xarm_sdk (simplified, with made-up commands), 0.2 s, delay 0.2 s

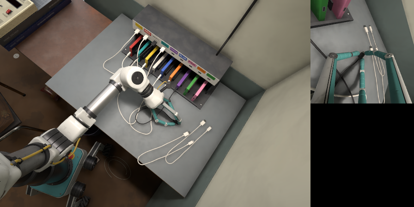R 410 -553 16, -17 -75 -64, -93 -10 36, 19, tips 0 -17 199, 14 8 199, -14 8 199. Base. Camera 180 -464 841, 32 3 -95, 33 -94 8
arm.set_servo_cartesian([410.5, -553.4, 16.3, 150.2, -42.8, -62.6])
arm.set_gripper_position(95)
arm.move_thumb(0.0, -16.7, 199.2)
arm.move_index(13.9, 7.7, 199.4)
arm.move_middle(-13.7, 7.9, 199.4)
base.move(0.0, 0.0, 0.0)

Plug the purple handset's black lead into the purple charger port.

arm.set_servo_cartesian([413.1, -552.1, 13.6, 145.5, -44.7, -59.4])
arm.set_gripper_position(89)
arm.move_thumb(0.0, -14.9, 199.7)
arm.move_index(12.9, 7.3, 199.4)
arm.move_middle(-12.7, 7.1, 199.4)
base.move(0.1, 0.1, 0.0)
